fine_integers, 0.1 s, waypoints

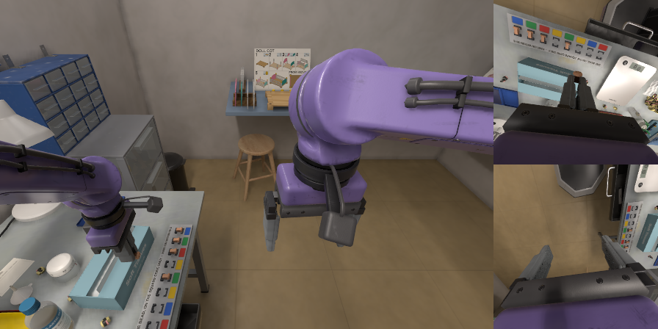R 341 -108 375, 0 0 -100, 0 100 0, 94. L 448 236 199, 0 0 -100, -100 -1 0, 9. Base. Camera 136 -7 669, 80 -6 -60, -7 -100 0
34073,-10762,37510,-14,31403,19,9400,44828,23649,19924,22318,-22082,6,935,0,0,0

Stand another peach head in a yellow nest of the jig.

34139,-10587,37504,-14,31405,0,9400,44809,23847,19954,22224,-22170,-68,725,-1071,42,-829
